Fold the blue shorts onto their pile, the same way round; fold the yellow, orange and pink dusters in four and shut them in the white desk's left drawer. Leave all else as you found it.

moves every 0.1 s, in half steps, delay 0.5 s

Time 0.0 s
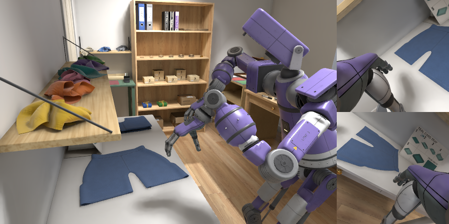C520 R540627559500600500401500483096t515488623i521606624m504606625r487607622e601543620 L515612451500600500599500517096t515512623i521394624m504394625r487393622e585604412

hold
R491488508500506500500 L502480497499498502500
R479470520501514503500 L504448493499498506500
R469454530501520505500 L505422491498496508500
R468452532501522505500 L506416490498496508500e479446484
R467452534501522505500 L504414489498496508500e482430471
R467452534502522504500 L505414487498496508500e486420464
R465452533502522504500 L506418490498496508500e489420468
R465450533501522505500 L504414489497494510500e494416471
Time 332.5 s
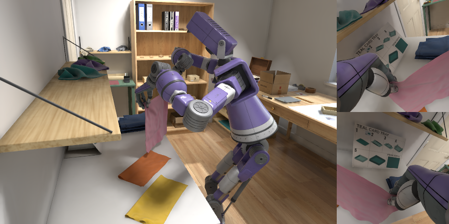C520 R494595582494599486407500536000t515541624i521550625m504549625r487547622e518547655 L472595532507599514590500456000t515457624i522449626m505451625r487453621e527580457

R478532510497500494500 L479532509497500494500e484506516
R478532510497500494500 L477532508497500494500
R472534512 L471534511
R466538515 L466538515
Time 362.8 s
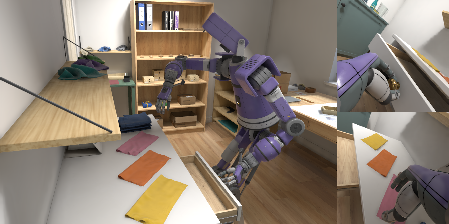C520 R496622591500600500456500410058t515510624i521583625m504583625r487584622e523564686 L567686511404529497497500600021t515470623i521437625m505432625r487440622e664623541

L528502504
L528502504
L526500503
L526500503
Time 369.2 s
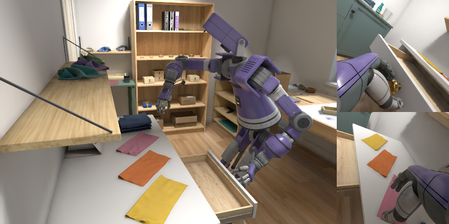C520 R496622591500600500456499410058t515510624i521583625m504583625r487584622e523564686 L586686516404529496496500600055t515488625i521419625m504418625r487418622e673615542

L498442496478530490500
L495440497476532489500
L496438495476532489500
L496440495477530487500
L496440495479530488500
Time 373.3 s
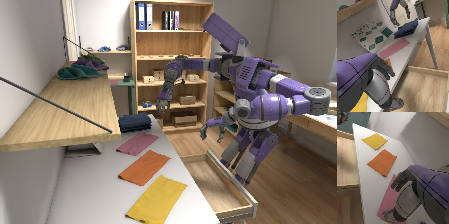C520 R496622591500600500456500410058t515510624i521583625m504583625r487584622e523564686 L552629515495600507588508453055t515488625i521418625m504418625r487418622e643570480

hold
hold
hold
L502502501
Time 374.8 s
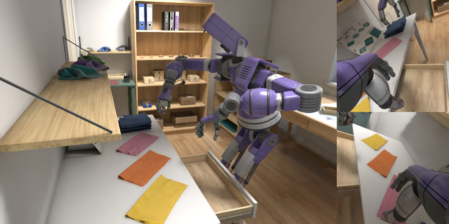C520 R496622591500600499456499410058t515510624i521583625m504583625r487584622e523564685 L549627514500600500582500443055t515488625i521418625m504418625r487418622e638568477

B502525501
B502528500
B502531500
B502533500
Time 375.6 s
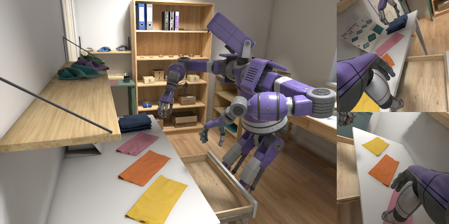C520 R500622573500600499456499410058t515510624i521583625m504583625r487584622e527564667 L553627497500600500582500443055t515488625i521418625m504418625r487418622e641568459

B502541501
B502541501
B503543501
B503542500
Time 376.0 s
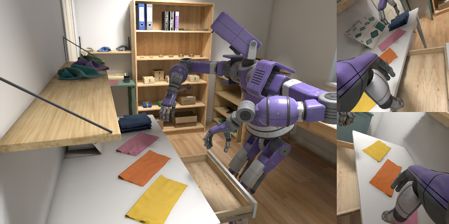C520 R503622559500600500456499410058t515510624i521583625m504583625r487584622e530564653 L556627482500600500583500444055t515488625i521418625m504418625r487418622e645568445

B502542500
B502541500
B502541501
B502540501
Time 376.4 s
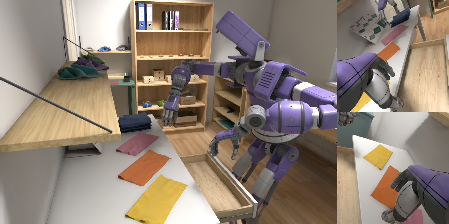C520 R507622542500600500456499410058t515510624i521583625m504583625r487584622e533564636 L560627465500600500583500444055t515488625i521418625m504418625r487418622e649568429

B502539501
B503537500
B502535500
R499500502 B502534500
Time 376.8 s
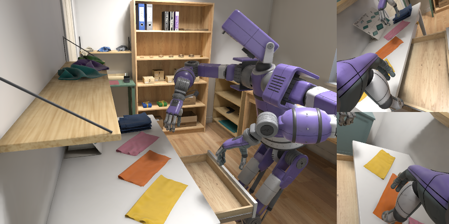C520 R510622527500600500456500410058t515510624i521583625m504583625r487584622e536564624 L563627451500600500583500444055t515488625i521418625m504418625r487418622e651568416

B502532501
B502530501
B501527500
B501523500
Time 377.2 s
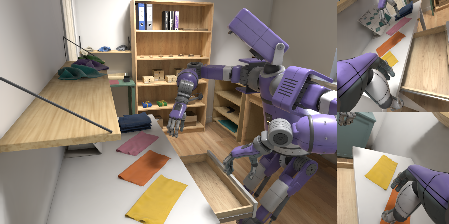C520 R513622509500600500456500410058t515510624i521583625m504583625r487584622e540564604 L567627433500600500583500444055t515488625i521418625m504418625r487418622e656568397

B501521500
B501518500
B501515500
B501512500
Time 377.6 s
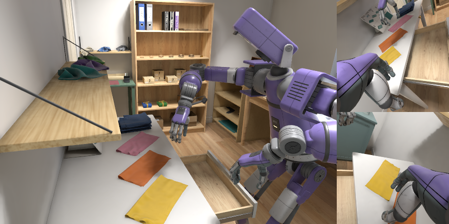C520 R516622497500600500457500410058t515510624i521583625m504583625r487584622e542564592 L570627421500600501583500444055t515488625i521418625m504418625r487418622e659568385

B501509500
B500505500
hold
hold
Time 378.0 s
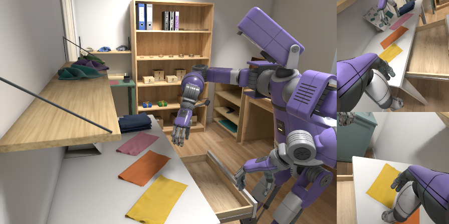C520 R518622490500600500457500410058t515510624i521583625m504583625r487584622e544564585 L572627414500600501583500444055t515488625i521418625m504418625r487418622e660568377

hold
hold
hold
hold
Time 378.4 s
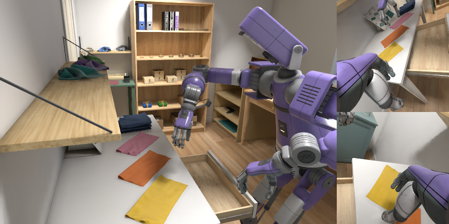C520 R518622487500600500457500410058t515510624i521583625m504583625r487584622e545564582 L572627411500600501583500444055t515488625i521418625m504418625r487418622e661568375

hold
R488514481
R475528463
R469538450
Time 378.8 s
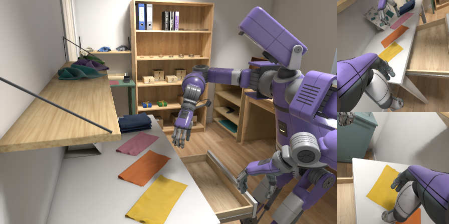C520 R518622487500600500457500410058t515510624i521583625m504583625r487584622e545564582 L572627411500600500583500444055t515488625i521418625m504418625r487418622e661568375

R468536451
R468536451500502500500
R469534454
R470534452
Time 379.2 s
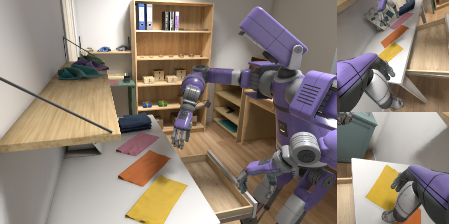C520 R516625484500600500457500410058t515510624i521583625m504583625r487584622e543566578 L572627412500600500583500444055t515488625i521418625m504418625r487418622e661568375

R470534452
R470534452
R469536454e492516442
R469534454
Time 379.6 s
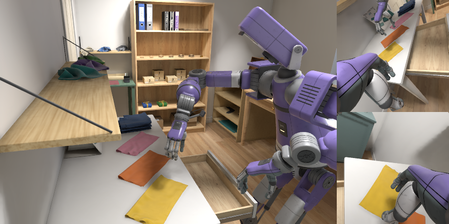C520 R510631475500600500456500410058t515510624i521583625m504583625r487584622e539569570 L572627411500600500583500444055t515488625i521418625m504418625r487418622e661568375

R469536454499502502500
R470538455
R472540456
R478546462
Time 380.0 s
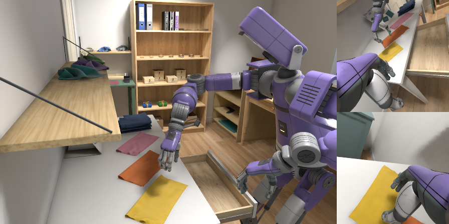C520 R503639465501600500456500410058t515510624i521583625m504583625r487584622e536574556 L572627411500600500583500444055t515488625i521418625m504418625r487418622e661567375

R481554466
R483556469
R486552473
R491532483
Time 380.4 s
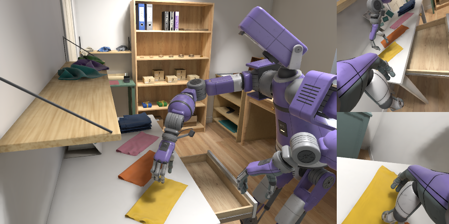C520 R497647455500600500455500411058t515510624i521583625m504583625r487584622e536579543 L572627411500600500583500444055t515488625i521418625m504418625r487418622e661567375

R495514493
hold
hold
hold
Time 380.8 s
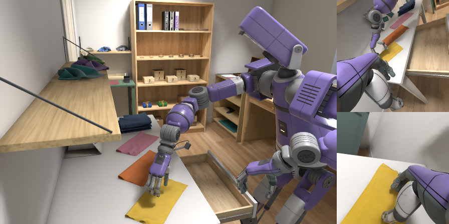C520 R493658449500600500455500411058t515510624i521583625m504583625r487584622e539587532 L572627411500600500583500444055t515488625i521418625m504418625r487418622e661567375

R500504500
R500508500
R500512500
R500512500
R500512500
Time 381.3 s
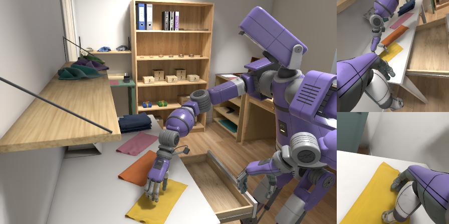C520 R493660448500600500455500411058t515510624i521583625m504583625r487584622e539588530 L572627411500600500583500444055t515488625i521418625m504418625r487418622e661567375

R500512500
R500512500
R500510500
hold
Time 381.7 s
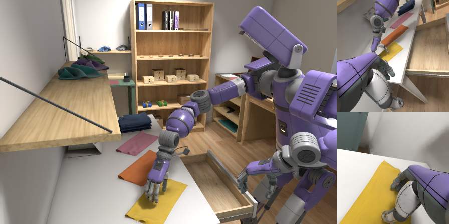C520 R493661448500600500455500411058t515510624i521583625m504583625r487584622e540589530 L572627411500600500583500444055t515488625i521418625m504418625r487418622e661567375

hold
R499504502
hold
R500506500t500500501
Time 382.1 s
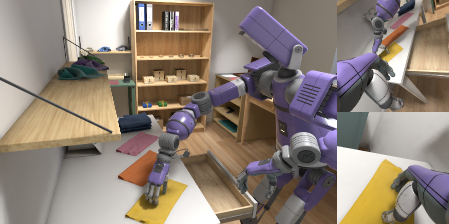C520 R493664448500600500455500411058t515510624i521583625m504583625r487584622e541591529 L572627411500600500583500444055t515488625i521418625m504418625r487418622e661567375

hold
Rt499500501
R501508503m499501501
hold
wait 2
